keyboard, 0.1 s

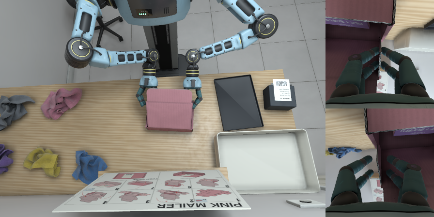R -146 862 271, -9 44 -89, 99 -6 -13, 30, tips 19 -23 131, 19 23 131, -19 23 131, -19 -23 131. L 61 862 255, -4 44 -90, 100 5 -1, 0, tips 19 8 131, 19 -6 131, -19 -8 131, -19 7 130. Base. Camera 1793, -8 96 27, 100 9 0

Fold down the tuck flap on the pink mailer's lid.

R> a1 f1 x1
